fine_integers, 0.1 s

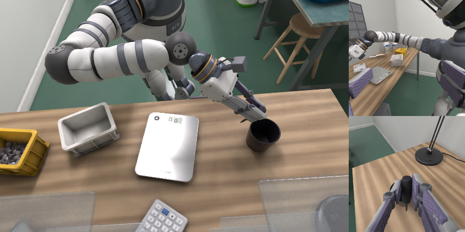R 565 -232 558, 79 27 -55, 29 -96 -6, 20. L 330 71 645, -41 -91 -7, -91 41 -4, 120. Camera 626 -557 978, -40 37 -84, 74 67 -6
56488,-23220,55842,-25949,-3396,-13736,1995,33017,7063,64549,9061,-14647,9010,11999

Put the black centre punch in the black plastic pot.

60036,-20566,55542,-27071,-2519,-13651,21,33021,7085,64544,9052,-14640,9007,12000
